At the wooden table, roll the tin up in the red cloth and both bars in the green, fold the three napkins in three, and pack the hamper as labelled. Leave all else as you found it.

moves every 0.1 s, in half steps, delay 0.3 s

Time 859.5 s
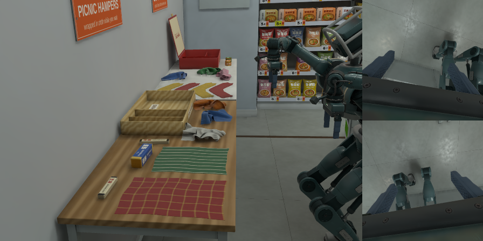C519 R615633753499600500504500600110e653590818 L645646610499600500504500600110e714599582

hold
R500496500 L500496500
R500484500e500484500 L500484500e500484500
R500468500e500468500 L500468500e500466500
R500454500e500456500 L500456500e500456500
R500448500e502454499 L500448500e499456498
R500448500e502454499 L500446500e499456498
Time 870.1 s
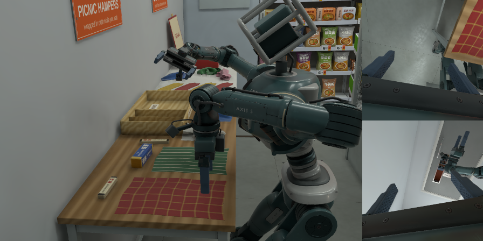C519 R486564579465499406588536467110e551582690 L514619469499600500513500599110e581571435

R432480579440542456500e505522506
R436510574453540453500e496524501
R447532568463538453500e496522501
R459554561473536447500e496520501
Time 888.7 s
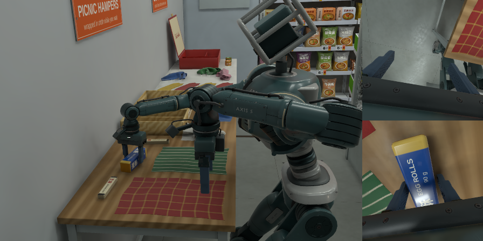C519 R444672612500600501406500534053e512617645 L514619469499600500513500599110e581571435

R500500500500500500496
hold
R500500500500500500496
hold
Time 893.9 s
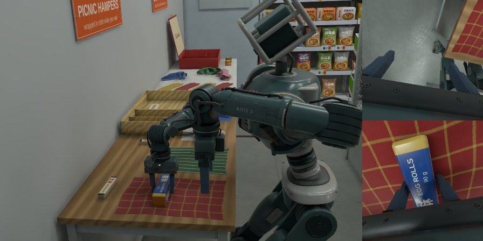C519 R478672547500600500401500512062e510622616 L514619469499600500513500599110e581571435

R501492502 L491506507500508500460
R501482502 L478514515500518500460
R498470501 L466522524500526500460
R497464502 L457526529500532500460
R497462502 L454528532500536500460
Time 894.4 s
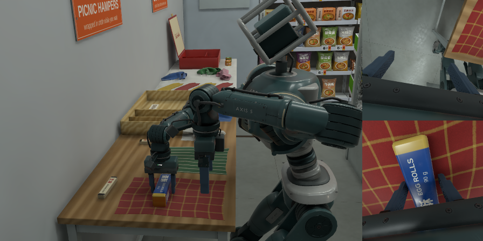C519 R479671547500600500401500512062e509621616 L513619470499600500517500599105e577573434

R498464504 L454526532500536500460
R497470505 L461522528500530500467e401640497
R493478508 L469520522501524502500e416628513
R492480509 L471518521500522503500e436584520
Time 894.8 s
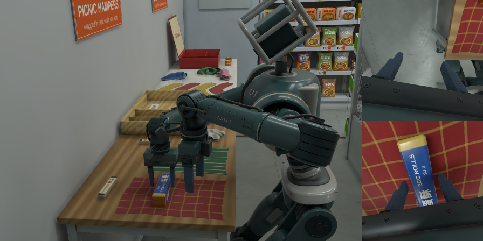C519 R478664548500600500401500512062e508617617 L504625476500600500539500592069e559587430

R487480513 L466520524498526501500e443550522
R481482518 L460522529499532498500e442532523
R475490523 L455526533500536500500e447522524
R471496525 L453528534500536500500e452516523
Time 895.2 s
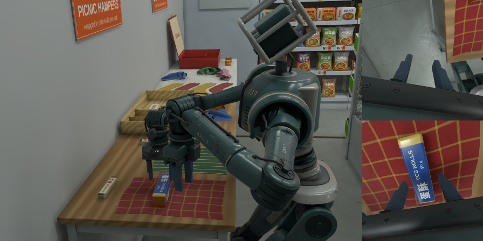C519 R477659549500600500401500512062e508615618 L497629481499600500555500583040e545607434

R470498526 L455528536500536500500e455510523
R473500527 L453530537500536500500e453506527
R473500527 L449528545501536502500e451502528
R471500525 L447528552501534502500e448496531
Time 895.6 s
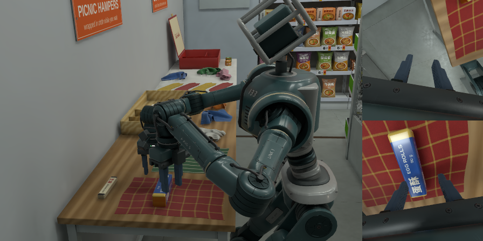C519 R471657555500600500401500512062e507613620 L487635488500600500577500564040e534611439

R470500526501500502500 L445528556500534500500e445496536
R470500526 L446528558500534500500e444494542
R473500527 L446528558501532502500e446492545
R473500527 L446526558501530502500e447498549
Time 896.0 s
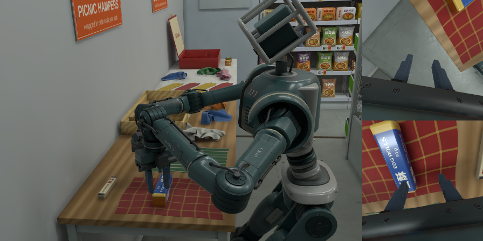C519 R465657560500600500401500512062e507612622 L476641499501600500590499543040e523611446

R471500525 L445526559500530503500e450506553
R471502525 L446528561498532501500
R473504524 L446528561500532500500
R473512524 L448526559501532502500
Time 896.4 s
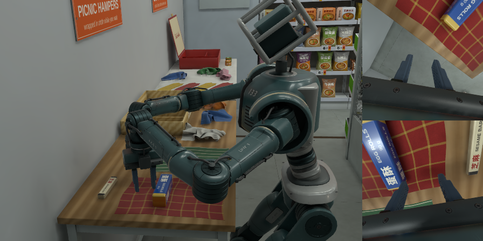C519 R460657565500600501401500512062e507611624 L466646509501600500597499524040e511611456

R479522519 L448532557501530502500
R487530513 L451538554501528502500
R495532507 L464548541500520500500
R497530502 L480556523500512500500
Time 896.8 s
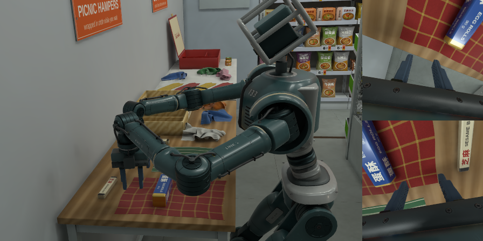C519 R454658570500600501401500512062e507611624 L454652522500600500600500501040e503613469

R500526500 L492552506
R500518500 L498540501
R500510500 L500522500
L500508500
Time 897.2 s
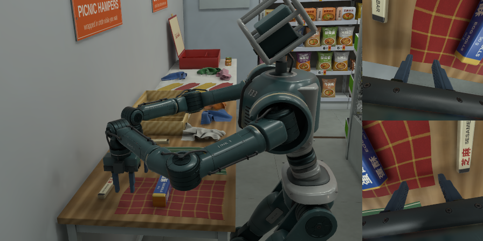C519 R453665572500600501401500512062e507614624 L448663529501600500599499488040e500617476

hold
hold
R502506499500500500478 L502506499
R503512500 L502512499
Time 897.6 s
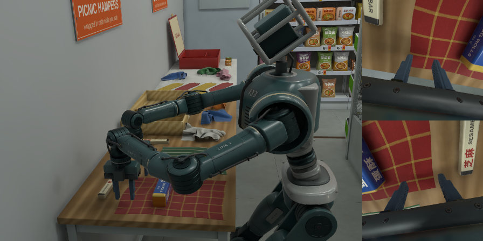C519 R453667572500600501401500512062e508615624 L448667529500600500599500488040e500618476

R504520502 L500520500
R504524505 L500524500
R504524505 L500524500
R504520505 L500520500
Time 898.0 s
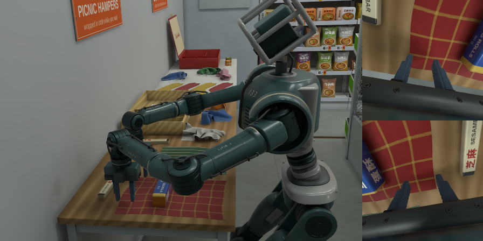C519 R453669572500600501401500512044e508616624 L448669529500600500599500488040e501619476

R504514502 L500514500
R501510502 L500510500
R500504500 L500506500
R500502500
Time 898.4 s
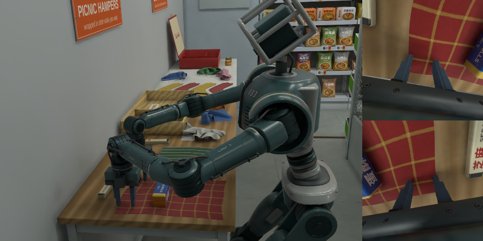C519 R454673572500600501401500512040e509619625 L448673529500600500599499488040e501621477

hold
hold
L500500500
R500504500 L500504500
R500506500 L500506500
